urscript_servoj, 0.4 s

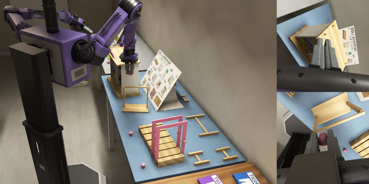R joints 151 26 17 125 -37 -49 40, 410 -216 257, 0 -1 -100, 31 -95 1, 20. L joints 149 72 28 113 -56 -32 -128, 575 267 384, 63 -50 -60, 9 -72 69, 4. Torso joints 829. Base. Camera -804 -1130 962, 72 50 -49, 58 -82 1
servoj([2.6308, 0.4455, 0.2989, 2.1872, -0.6470, -0.8601, 0.6920]) # right
rq_move(200) # right
servoj([2.5974, 1.2508, 0.4923, 1.9743, -0.9805, -0.5595, -2.2356]) # left
rq_move(243) # left
set_torso([0.829])
set_base([0.000, 0.000, 0.0000])

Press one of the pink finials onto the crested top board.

servoj([2.5962, 0.2549, 0.4886, 1.8998, -0.2818, -1.0856, 0.8982]) # right
rq_move(253) # right
rq_move(235) # left
set_base([0.000, 0.000, 0.0001])
